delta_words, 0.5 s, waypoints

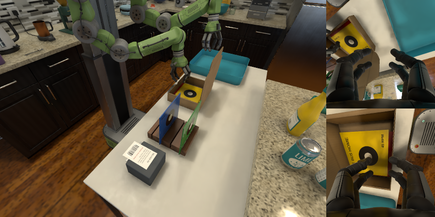R 122 522 810, 18 98 -10, -84 21 50, 38, tips 18 -27 147, 18 27 147, -18 27 147, -18 -27 146. L 311 379 949, 12 97 -21, 86 0 51, 44, tips 18 30 146, 18 -30 146, -18 -30 146, -18 30 146. Base. Camera 1443, 1 69 72, 100 -2 0

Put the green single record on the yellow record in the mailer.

R left 18 up 86 near 77 tipnear 2 tipleft 4 close 10t500505499i500494500m500494500r500505499 L right 0 open 1t500500500i500500500m500500500r500500500 B500500500
